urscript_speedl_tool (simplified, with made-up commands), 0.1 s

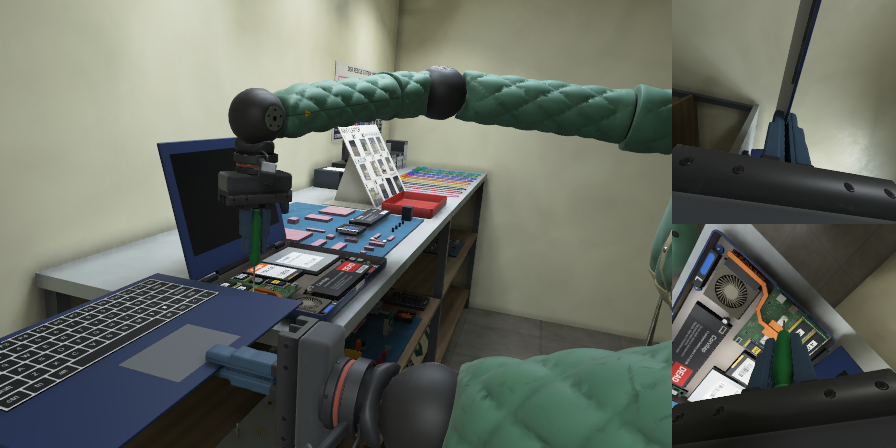R -122 237 812, 0 100 0, -84 0 -54, 17. L -99 254 456, -93 0 37, 0 -100 0, 3. Base. Camera 343, 1 23 97, 100 -6 0

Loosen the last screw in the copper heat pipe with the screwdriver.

right: speedl(in_tool([0.005, 0.004, -0.002, 0.03, -0.01, -2.06]), a=5)
right: rq_move(255)
left: speedl(in_tool([0.000, 0.003, -0.004, 0.00, 0.00, 0.00]), a=5)
left: rq_move(255)
set_base([0.000, 0.000, 0.00])
